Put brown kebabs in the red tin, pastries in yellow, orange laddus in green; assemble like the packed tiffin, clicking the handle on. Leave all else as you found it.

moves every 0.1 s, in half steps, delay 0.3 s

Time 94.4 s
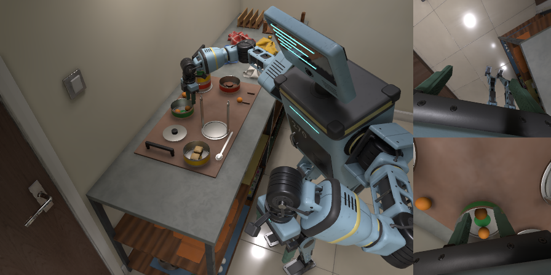C544 R465752588499600500559500419047e540687603 L531684346500600500460500591110e599663334

R575502516500464498500e568542505
R569498515498464500500e570532503
R572500518500464498500
R573500516500464498500
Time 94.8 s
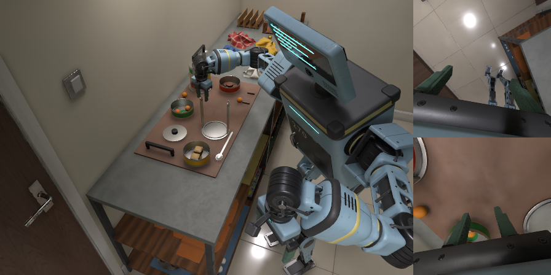C544 R481751592500600500579500438047e556699607 L531684346500600500460500591110e599664334

R571500515500464500500
R571502515500464500500
R573502516500464498500
R572502518500464498500
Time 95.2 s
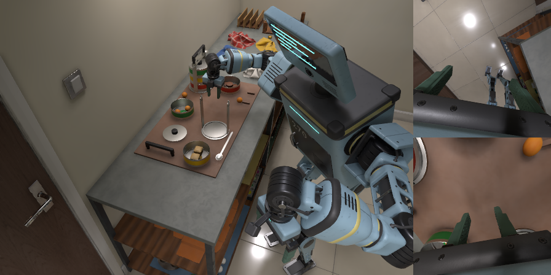C544 R497751596500600500593500462047e572706607 L531684346500600500460500591110e599664334

R570502517500464500500
R571502515500464500500
R571502515500462498500
R569504515500464498500
